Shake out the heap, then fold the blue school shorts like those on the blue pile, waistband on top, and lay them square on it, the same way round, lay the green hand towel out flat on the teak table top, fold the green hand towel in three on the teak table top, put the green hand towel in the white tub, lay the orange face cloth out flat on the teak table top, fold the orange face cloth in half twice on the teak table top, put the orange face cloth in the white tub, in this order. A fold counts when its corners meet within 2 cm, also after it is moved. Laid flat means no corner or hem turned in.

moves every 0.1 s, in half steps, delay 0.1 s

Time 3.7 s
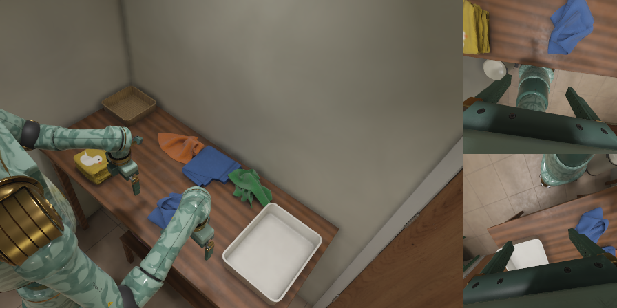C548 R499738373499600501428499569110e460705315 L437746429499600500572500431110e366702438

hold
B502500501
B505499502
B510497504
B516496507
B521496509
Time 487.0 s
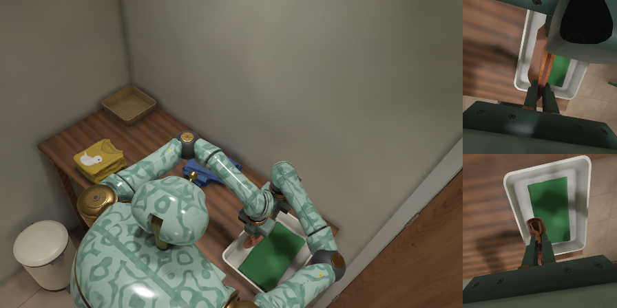C548 R565758411501600492579494439009e592718350 L550759392512599508579495439011e489698435

hold
hold
hold
R511500492498500498500 L509500493497500496500
R522502487497500494500 L522502487497500494500
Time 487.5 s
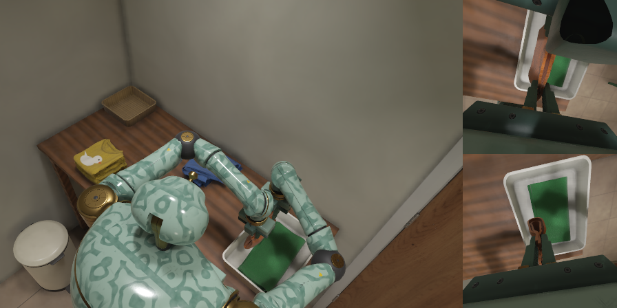C548 R566758410501600491579493439009e593717349 L551759392513599507579494439011e489698435

R530504483495500493500 L530504481495500493500
R534506481495500491500 L534506481495500491500
R537510480494500489500 L535508479492500489500
R537510478492498489500 L539512478492500487500
R539514478490498487500 L541514478490500485500
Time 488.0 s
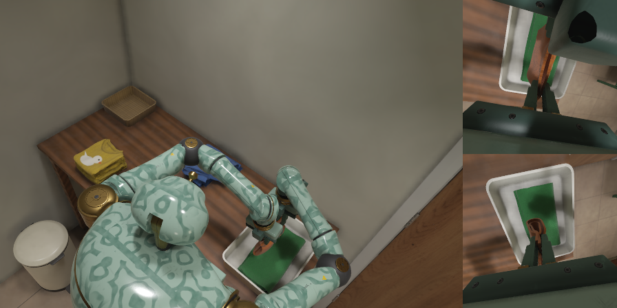C548 R575760405510599486578484440009e595716346 L560761387521598502578484440011e493704432

R541516478490500485500 L541516478490500485500
R539520480490500485500e507490491 L539520478489500483500
R537524480490500485500 L539524478487502484506
R532528483490500485500 L534528481489502483500
R528530486490500487500 L528530486490500485500
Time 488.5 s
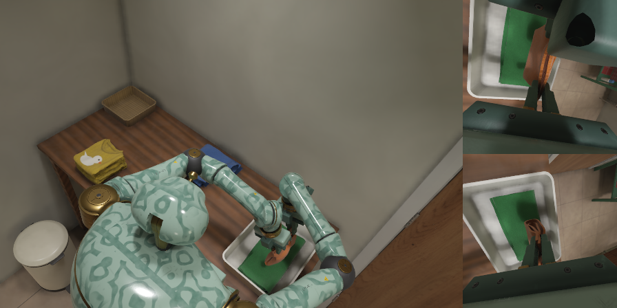C548 R586767399522594476575468442008e596716344 L571768381534594492575468442010e494714429

R521532491492500489497 L521532491492500487500
R515534492495500491500 L517534491493500491500
R511532494495500491500 L511534494495500493500
R510528497495500493500 L508528497495500493500
R504516497 L504516497
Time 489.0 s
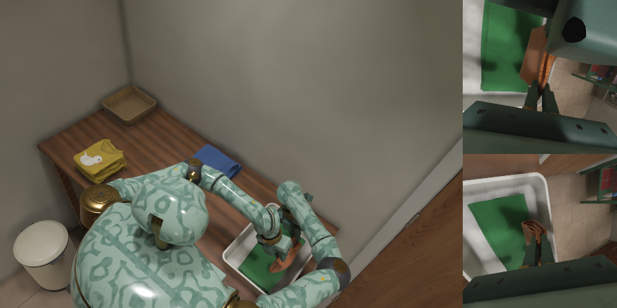C548 R590776397530591470572458445007e595720345 L575776379541590486572459444010e493724428

hold
L500500498
hold
hold
R504508497500500498500 L502506498500500498500
R506516497499500496500 L503516495497500496500
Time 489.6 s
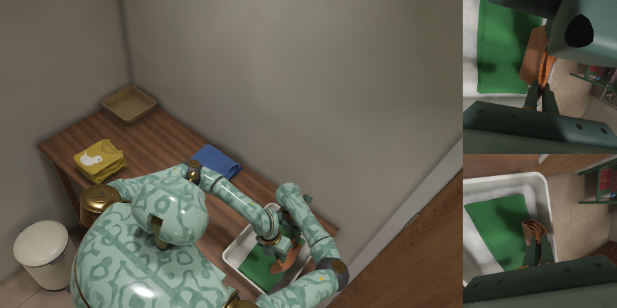C548 R590776397530591470572458445007e595721344 L576777379542590486572458445010e493725428

R502520500497500494500 L502520498497500496500
R495518505 L494518503497500494500
R485516510497500494500 L483518511495500495500
R476516516497500494500 L478516515495500495500
R474518518497500494500 L474518518495500495500
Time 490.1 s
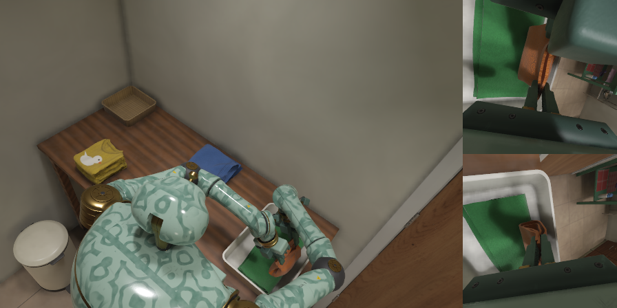C548 R589782399534588468570454446007e591724348 L574783380545588483570454446010e488730431

R474520518497500496500 L474520518
R474520518497500496500 L474520518497500496500
R474520518497500496500 L474520518497500496500
R474522518497498496500 L474520518
R474522518 L474522518498500498500
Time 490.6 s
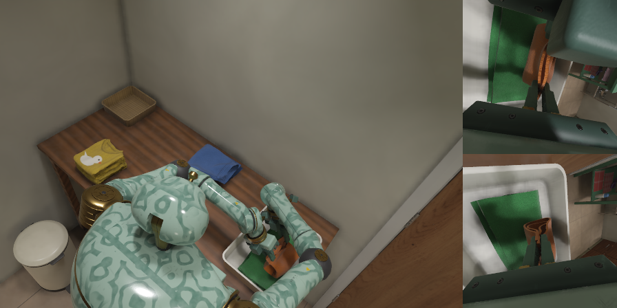C548 R582788404537586465568450447007e584728356 L567788386548586481568450447010e480735436

R474522518500500498500 L474522516
R476520518 L476522516498500498500
R478520515500500498500 L478520515
R480518515 L480518515500500498500
R482518513 L480518513
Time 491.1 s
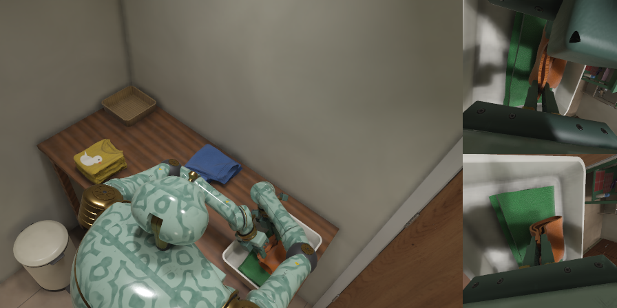C548 R576794409538586465568448448007e576732361 L561794390549585480568448448010e472739439

R481518511 L481518511
R483514511 L485516510
R489512508 L487512508
R493508505 L493506505
L498502500
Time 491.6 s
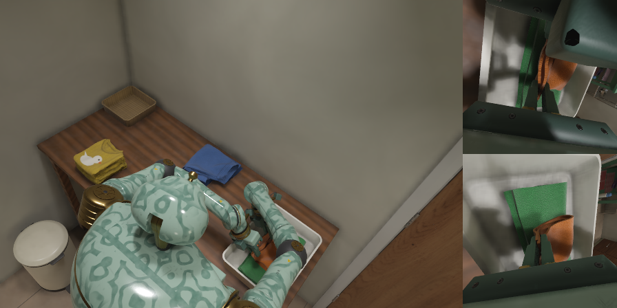C548 R572798412538586465568448448007e571735364 L557799393549585480568448448010e468741440

hold
R500498498
hold
R500498500500500500510 L500498500500500500510
R502498498498500500500 L500498498500500500507
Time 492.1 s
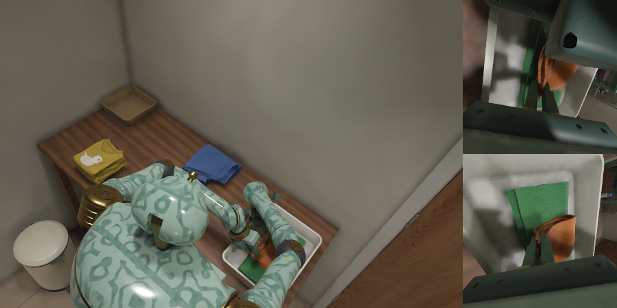C548 R572798412538586465568448447007e571735363 L557799393549585480568448448010e468741440

R502496498498500500510 L500496498500500500513
R500496498500500502500 L498496500502500502500
R496496501503500504500 L496496503503500504500
R491496505505500507500 L491498505505502507500
R485496510508500511496 L485496510508500511497
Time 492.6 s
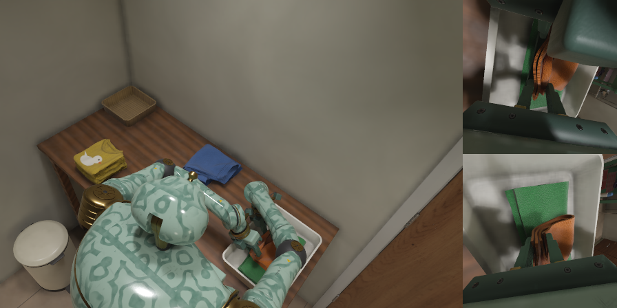C548 R571797412536587465569450447027e572734363 L557798394547586481569450447026e469739441

R482496513510500515500 L482494513510500515500
R482494513513500516500 L482492513513500516500
R484488513515500518500 L484490513515500520500
R485484510517500522504 L483486511517500522503
R487480508517500522500 L485480508517500522500
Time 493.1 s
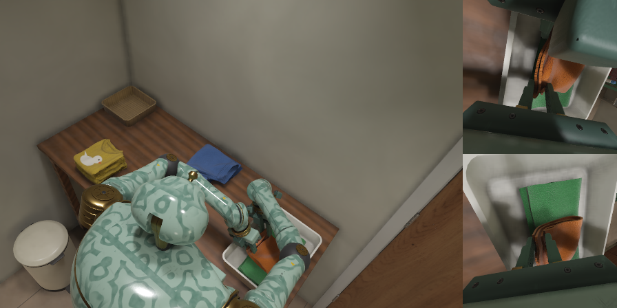C548 R567795416522594476575468443023e577735359 L552796397534594492575468442023e474732441

R491474505517500522510e526508472 L489474506515500522508
R496468503515500520500 L496466501515500522500
R504462497513500518508 L503462495515500520508
R509460493513502516500 L509462491513500516500
R513464490510500513500 L513464490508500513500
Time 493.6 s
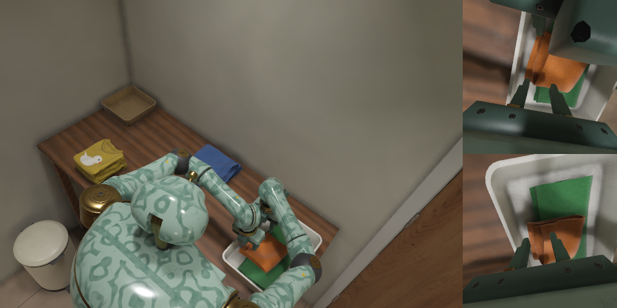C548 R566787416504599490579491439041e585735351 L551788398515599506579491439040e486719437

R509478493 L509478493505500507500
R501492496500500502500
hold
R500500500 L500498500
L500498498
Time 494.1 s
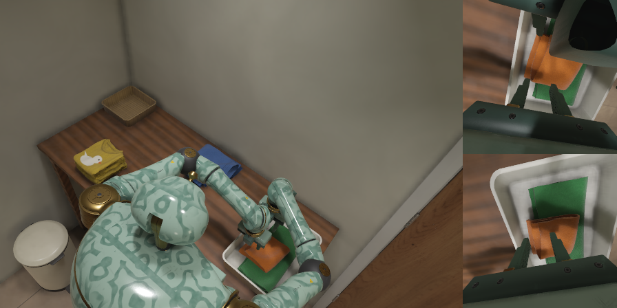C548 R567783415500600494579496439041e587734349 L552784397511599509579497439040e489716434

R499506496502500502500 L500504498502500502500
R497510494505500505500 L498510498507500503500
R499514490505500509500 L497514496509500505500
R500518488507502509500 L497516496509500507500
R498520488507500509500 L495518497511500508500
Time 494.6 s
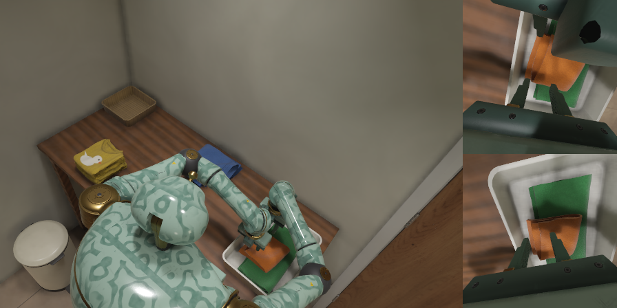C548 R567786414495600497579502439041e588738344 L552787396508599514579502439040e492717431

R498522488508500511500 L495518497511500508500
R499520490508500511500 L497518496511500506500
R499518490507500509500 L497516496511500506503
R499514490507500507500 L497514496509500507500
R499512492505500507500 L498512500507500505500
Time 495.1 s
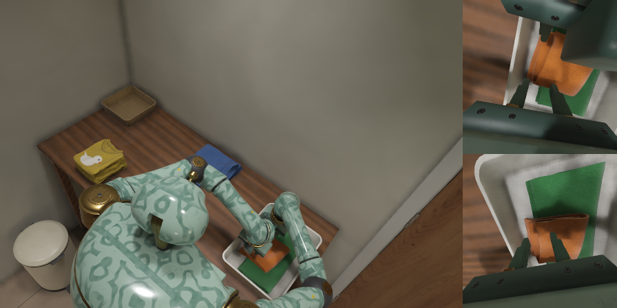C548 R567791411486599504578514440041e589743337 L552792396501597524578514440043e497717425

R499508496 L498506498504500501500
hold
hold
hold
R504500497500500498496 L504500497498500500496
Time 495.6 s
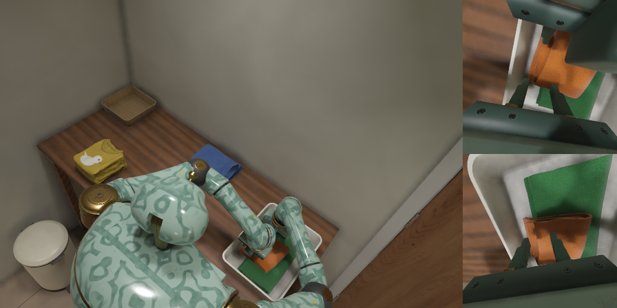C548 R567793410483598506578517440041e589744336 L551793396500596527578517440043e497718424

R510500497497500496500 L509502493494500499500
R516502496495500495496 L513504490491500497496
R518504495495500493496 L515506490491500497500
R519506493495500493496 L515510490491500497496
R519508493497500494496 L514510488491500497500
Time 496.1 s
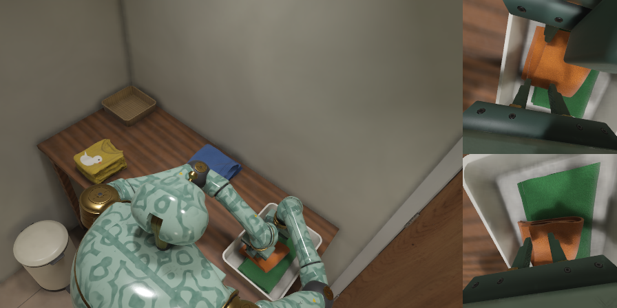C548 R571794409488599502579511439031e590743336 L555795393501598520578511439031e497720423

R517508493497500496496 L515512490495500497496
R514508496500500498496 L511512492
R508506497500500500496 L506506497500500500496
R502502498500500500496 L502502498500500500500
R498498500500500500496 L500500498500500500496
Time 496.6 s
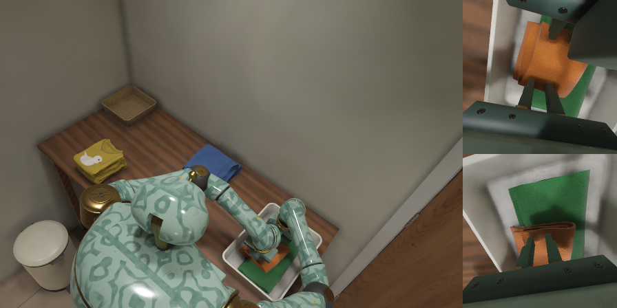C548 R574796408490599501579509439021e590744336 L557797392502598518579509439023e498723421

R498498500500500500496
R500500500500500500496 L500498500500500500496
R500500498500500500496
R498498498500500500496 L500498500500500500496
R498498500500500500497
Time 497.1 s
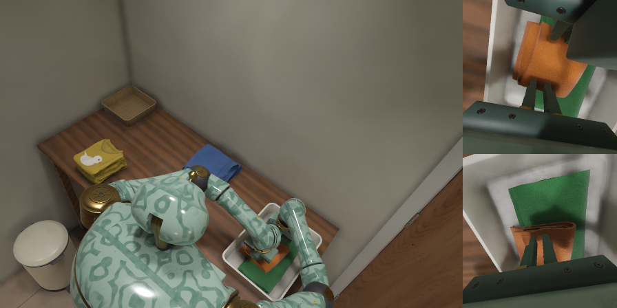C548 R574796408489599501579509439011e590744336 L557797392502598518579509439011e498723421

R500498500500500500497 L498500498500500498497
hold
hold
R498506500 L500504500
R498512500500500498500 L500510500500498502500
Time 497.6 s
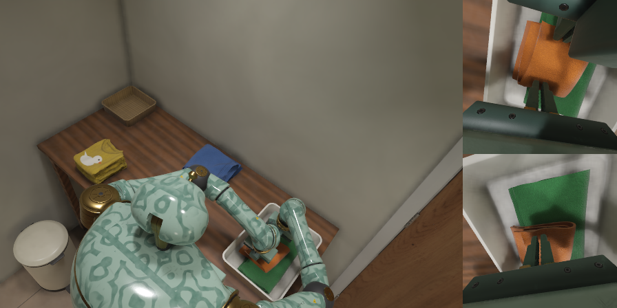C548 R574796408489599501579509439006e590744336 L557798392503598517579508439006e498723422

R498516500 L500512500
R500514500 L500512500502500500504
R500514498 L498512500502500498504
R500512498502500500497 L498512500500500500497
hold
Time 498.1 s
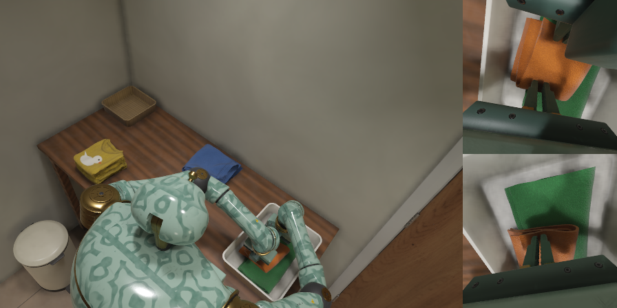C548 R574800408490600501579509439004e589746335 L557801392502598518579509439003e498725420

R500502500
R500500500500500500507
hold
hold
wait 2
R498498498 L500498498500500498500
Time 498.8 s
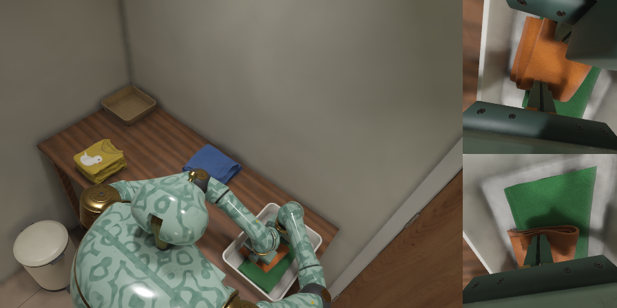C548 R574801408490599502579509439004e589746335 L557801392502598518579509439003e498725420

R498496498498500500500 L500496498
R498496500 L498496500
R494498503 L496498503
R493498505 L494500503
R495498505 L493500505
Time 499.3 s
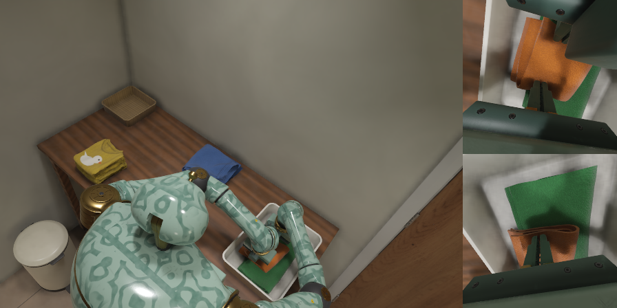C548 R573800409490599501579508439004e588745336 L557801392503598518579509439003e498725421

R494500503 L493500505
R494500503 L495500505
R493500505 L494498503
L494498503
R496498503
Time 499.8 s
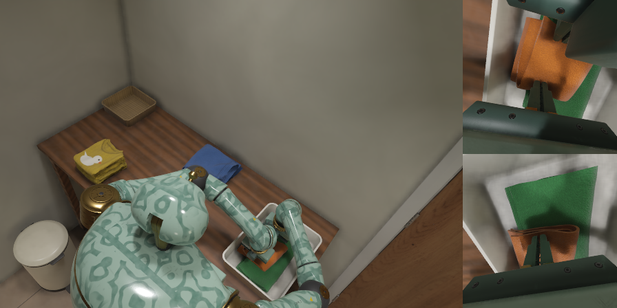C548 R572800410490599501579508439004e588746338 L555801393503598518579509439003e497725423

L498500500
hold
hold
R500502498 L500500498
R503502495502500500500 L504500497
R505502495 L505502495
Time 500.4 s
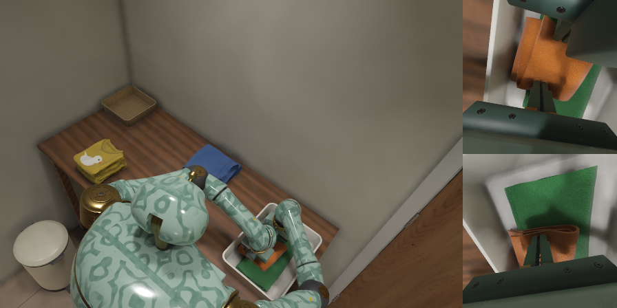C548 R572800410490599501579509439004e588746337 L555801393503598518579509439003e497725423

R507502493 L505502493
R507502493 L507500493
R507500493 L507498495
R507500493 L507500495
R507500495 L507500493
